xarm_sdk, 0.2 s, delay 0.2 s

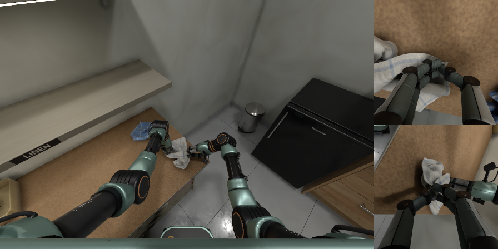R 510 -17 881, 10 70 -71, 10 70 71, 0, tips 0 -7 145, 12 1 145, -12 4 146. L 567 126 816, -1 -1 -100, 50 86 -2, 0, tips 0 13 144, 12 3 144, -12 3 145. Base. Head 0 50. Camera 131 0 1593, 64 0 -77, 0 -100 0
right.set_servo_cartesian([509.7, -16.7, 880.7, 135.0, 0.2, 171.8])
right.set_gripper_position(0)
right.move_thumb(0.0, -7.1, 145.2)
right.move_index(11.5, 1.2, 144.8)
right.move_middle(-11.5, 4.3, 146.2)
left.set_servo_cartesian([566.5, 126.4, 816.1, -179.1, 0.1, 149.9])
left.set_gripper_position(0)
left.move_thumb(0.0, 12.7, 143.5)
left.move_index(11.5, 3.2, 143.7)
left.move_middle(-11.5, 3.1, 145.1)
base.move(0.0, 0.0, 0.0)
head.move(0.1, 49.9)

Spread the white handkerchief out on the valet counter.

right.set_servo_cartesian([509.8, -16.8, 880.6, 134.9, 0.2, 171.8])
right.move_thumb(0.0, 17.6, 130.3)
right.move_index(11.5, -14.8, 136.0)
right.move_middle(-11.5, -14.2, 135.9)
left.set_servo_cartesian([564.7, 123.7, 815.9, -178.9, 0.0, 149.9])
left.move_thumb(0.0, -7.2, 133.5)
left.move_index(11.5, 16.0, 136.2)
left.move_middle(-11.5, 18.6, 135.5)
